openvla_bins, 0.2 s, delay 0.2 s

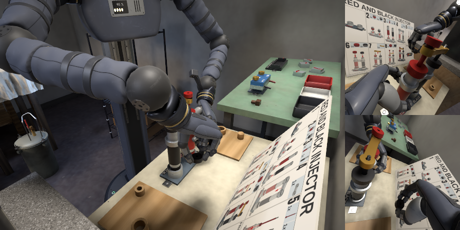R 58 96 469, 5 88 47, 89 -26 38, 20, tips 15 29 124, 24 64 125, 6 63 125, -10 43 56, -22 42 51. L 57 64 655, -64 76 -12, -57 -36 74, 52, tips 15 -13 124, 24 -80 125, 6 -80 125, -10 -40 66, -21 -39 60. Base. Camera 475, -6 -88 -47

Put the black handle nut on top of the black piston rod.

128 113 131 125 83 103 12 128 129 127 128 128 128 128 128 128 128 128 128 128 128 128 128 128 128 128 128 128 138 128 128 128 128 128 128 128 128 128 128 128 128 128 128 128 128 128 128
